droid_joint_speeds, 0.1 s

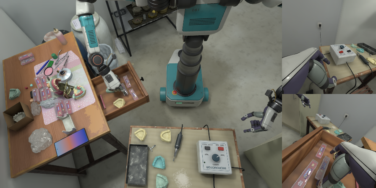R joints 83 105 -124 109 137 -26 -66, 270 -420 697, -14 22 -97, 88 48 -2, 59, tips 16 -8 122, 16 100 120, 7 33 76, -8 29 69, -17 31 61. L joints 62 70 -99 102 40 2 83, 480 222 698, 0 -70 -72, -100 0 0, 25, tips 15 -18 122, 15 -78 123, 7 -37 87, -9 -32 78, -18 -32 70. Torso joints 316. Camera 757 -163 1573, -45 -14 -88, -7 99 -12

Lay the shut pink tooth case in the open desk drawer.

[-0.27, 0.49, 0.76, 0.37, -0.40, -0.46, 0.55, 0.32, 0.000, 0.000, 0.000, 0.000, 0.000, 0.000, -0.005, 0.004, 0.021, 0.000, 0.000, 0.000, 0.000, 0.000, 0.000, 0.05, -0.02, -0.05, -0.02, 0.00, 0.01, 0.01, 0.74, 0.000, 0.000, 0.000, 0.000, 0.000, 0.000, 0.000, 0.000, 0.000, 0.000, 0.000, 0.000, 0.000, 0.000, 0.000, 0.000]
